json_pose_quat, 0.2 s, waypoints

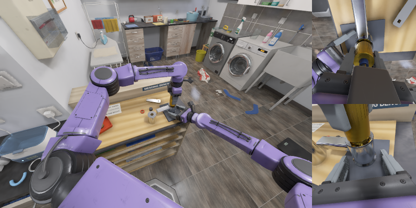R 581 117 41, 33 86 -39, 93 -35 0, 78. L 589 138 132, 0 0 -100, 85 52 0, 44. Base. Head 26 48. Camera 116 34 611, 60 29 -74, 44 -90 0
{"right": {"position": [0.581, 0.117, 0.041], "rotation": [0.313, -0.686, -0.474, -0.454], "gripper": 0.078}, "left": {"position": [0.589, 0.138, 0.132], "rotation": [0.000, 0.489, 0.873, 0.001], "gripper": 0.044}, "base": [0.000, 0.000, 0.000], "head": [0.452, 0.838]}

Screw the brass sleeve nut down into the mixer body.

{"right": {"position": [0.581, 0.116, 0.024], "rotation": [0.305, -0.693, -0.481, -0.442]}, "left": {"position": [0.592, 0.139, 0.129], "rotation": [-0.004, 0.448, 0.894, -0.001], "gripper": 0.038}}
